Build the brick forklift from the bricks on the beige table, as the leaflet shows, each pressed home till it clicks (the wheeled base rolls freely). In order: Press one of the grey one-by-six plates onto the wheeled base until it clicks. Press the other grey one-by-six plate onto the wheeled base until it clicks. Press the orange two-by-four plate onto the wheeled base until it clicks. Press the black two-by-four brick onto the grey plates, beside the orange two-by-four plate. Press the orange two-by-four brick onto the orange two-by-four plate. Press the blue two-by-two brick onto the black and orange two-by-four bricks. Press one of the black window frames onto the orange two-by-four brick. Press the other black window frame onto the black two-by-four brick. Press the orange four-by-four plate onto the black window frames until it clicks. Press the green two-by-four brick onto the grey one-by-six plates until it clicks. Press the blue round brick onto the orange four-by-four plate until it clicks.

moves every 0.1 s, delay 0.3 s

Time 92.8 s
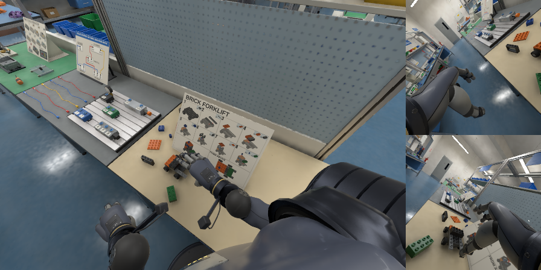C550 R487635318456577547448436556096t515488623i523606624m506606625r489548598l476555602e595619249 L439643280484598513576521439075t515498624i524408626m507408625r490460566l479461560e445632186 E472550

Rl500502489
Rt500502501i500496501m500497500r500501496l501501496
R506503503498500498500t500511501i500492501m500489500
R514507508496499496500t500511501m500488500
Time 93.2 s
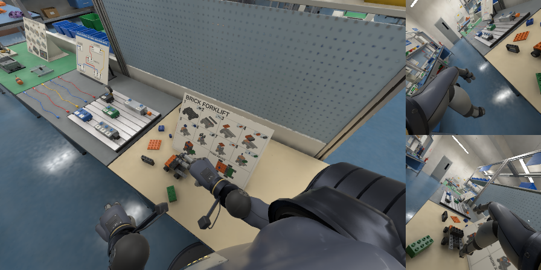C550 R487635318456577547448436556096t515488623i523606624m506606625r490539570l478539561e595619249 L439643280484598513576521439075t515498624i524408626m507408625r490460566l479461560e445632186 E472550

R523512512493499493500t500506500i501495500m500495500
R532516515490499491500t500504500i501495500m500496500
R541515516490498490500t500504500i500498500r500500499
R547512514490497490500t500502500i500499500m500499500
